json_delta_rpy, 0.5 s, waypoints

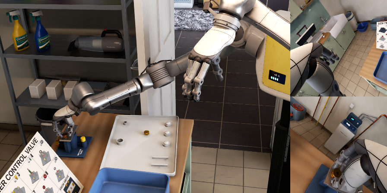R 632 -759 109, 0 -1 -100, 59 -81 1, 18, tips 15 31 134, 26 65 136, 7 66 135, -11 47 60. L 653 6 626, 0 0 -100, -100 0 0, 104, tips 9 10 133, 25 -112 135, 7 -113 135, -11 -113 131. Base. Camera 1355 527 1096, -60 -63 -50, -70 71 -5

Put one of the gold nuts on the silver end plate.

{"right": {"position": {"x": -0.1, "y": 0.3, "z": -0.6}, "rotation": {"roll": 0.1, "pitch": 0.1, "yaw": 0.0}, "grip": 0.31, "thumb": {"thumb_x": -1.4, "thumb_y": -7.2, "thumb_z": 0.4}, "index": {"index_x": -0.7, "index_y": 10.0, "index_z": 0.3}, "middle": {"middle_x": 0.0, "middle_y": 10.1, "middle_z": 0.4}, "ring": {"ring_x": 0.0, "ring_y": -2.0, "ring_z": 5.0}}, "left": {"position": {"x": 0.4, "y": -0.2, "z": -0.2}, "rotation": {"roll": 0.0, "pitch": 0.1, "yaw": 0.0}}}
